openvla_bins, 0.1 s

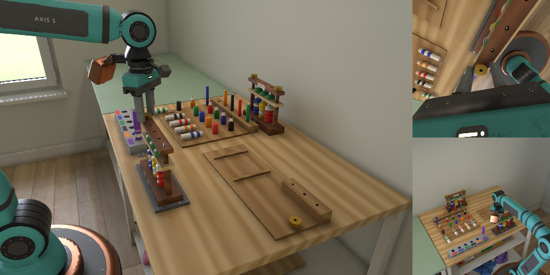R -167 -65 845, 1 89 45, -39 42 -82, 37. Base. Camera 1258, -1 -89 -45

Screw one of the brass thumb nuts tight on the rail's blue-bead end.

128 128 128 127 126 127 1 128 128 128
